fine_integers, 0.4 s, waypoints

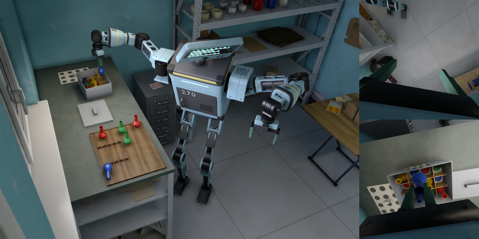R -2 -768 201, 0 0 -100, 64 77 0, 21. L 378 456 262, 0 0 -100, 0 100 0, 110. Base. Camera 1674 485 1376, -72 -27 -64, -38 93 3
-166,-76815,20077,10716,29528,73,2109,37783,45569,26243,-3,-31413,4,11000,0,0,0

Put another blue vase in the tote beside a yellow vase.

-1767,-79211,19763,10704,29548,-50,20,37790,45579,26189,-2,-31409,-5,11000,11,-5,3
